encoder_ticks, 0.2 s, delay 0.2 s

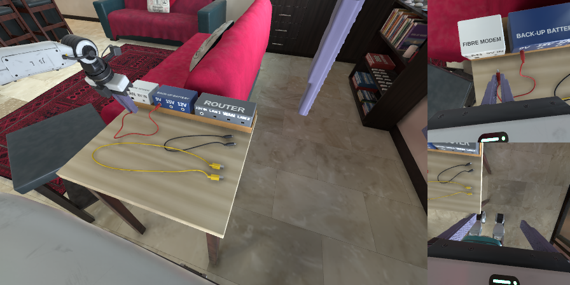R joints 138 25 -100 96 -46 97 -110, 364 -83 347, 0 0 -100, 0 -100 0, 128. L joints 96 71 -105 77 -88 63 8, 544 527 57, 31 1 -95, 4 -100 0, 11. Torso joints 236. Base. Camera 143 29 483, 62 24 -75, 37 -93 0
3615,2334,914,3135,1522,3157,793,128,3137,2861,856,2921,1042,2770,2140,11,236,0,0,2048

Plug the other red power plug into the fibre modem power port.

3615,2334,914,3134,1522,3157,793,128,3134,2846,858,2902,1046,2772,2134,0,236,0,0,2048
